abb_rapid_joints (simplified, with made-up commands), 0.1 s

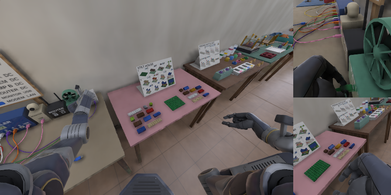R joints 53 20 17 124 53 -112 20, 358 -382 259, 45 56 -69, 78 -62 0, 9, tips 15 29 124, 15 64 126, 6 43 74, -10 40 66, -21 39 59. L joints 24 56 -14 24 -37 -74 137, 600 565 43, 41 36 -84, 66 -75 0, 0, tips 12 -37 123, 16 -58 126, 7 -45 63, -10 -43 56, -22 -42 51. Torso joints 608. Base. Head 0 46. Camera 110 -1 671, 70 0 -72, 0 -100 0
T_ROB_R: MoveAbsJ [53.4,20.0,16.6,124.3,53.2,-111.7,20.3], v10, fine, tool0;
T_ROB_R: g_MoveTo 9.5;
T_ROB_R: Set_thumb [15.3,29.3,124.4];
T_ROB_R: Set_index [15.3,64.2,125.7];
T_ROB_R: Set_middle [6.2,43.4,74.0];
T_ROB_R: Set_ring [-9.7,39.9,66.1];
T_ROB_R: Set_little [-21.2,39.1,59.2];
T_ROB_L: MoveAbsJ [23.7,56.1,-14.4,23.7,-37.0,-73.8,137.0], v10, fine, tool0;
T_ROB_L: g_MoveTo 0.0;
T_ROB_L: Set_thumb [12.4,-36.8,123.5];
T_ROB_L: Set_index [15.9,-58.0,125.5];
T_ROB_L: Set_middle [6.5,-44.8,63.2];
T_ROB_L: Set_ring [-9.9,-43.1,56.1];
T_ROB_L: Set_little [-21.9,-41.7,50.6];
Set_torso [608.2];
Set_base [0.0,0.0,0.0];
Set_head [0.0,45.8];

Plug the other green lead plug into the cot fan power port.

T_ROB_R: MoveAbsJ [53.3,20.1,16.6,124.3,53.1,-111.7,20.3], v10, fine, tool0;
T_ROB_R: g_MoveTo 9.6;
T_ROB_R: Set_thumb [15.6,29.3,124.4];
T_ROB_R: Set_index [15.1,63.8,125.7];
T_ROB_R: Set_middle [6.3,43.3,74.1];
T_ROB_R: Set_ring [-9.7,40.0,66.1];
T_ROB_R: Set_little [-21.0,39.0,59.3];
T_ROB_L: MoveAbsJ [25.7,51.5,-14.9,31.9,-36.5,-72.2,131.2], v400, fine, tool0;
T_ROB_L: Set_thumb [21.3,-60.3,113.6];
T_ROB_L: Set_index [21.4,-31.0,112.9];
T_ROB_L: Set_middle [6.4,-44.3,63.5];
T_ROB_L: Set_ring [-10.1,-42.4,55.9];
T_ROB_L: Set_little [-21.4,-41.1,51.1];
